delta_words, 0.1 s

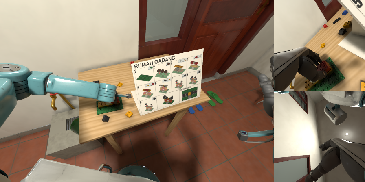R 288 155 178, -6 -38 92, -61 -72 -34, 96, tips 15 -12 123, 21 106 124, 4 106 125. L -131 531 362, 0 100 0, 27 0 -96, 26, tips 16 -26 124, 22 -66 125, 4 -67 125. Base. Head 10 52. Camera 586, 0 78 62, 100 0 0

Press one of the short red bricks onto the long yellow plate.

R away 1i500500500m500500500 L down 9 near 1 tipaway 0 close 15t503472490i499519494m500509497 B500500500
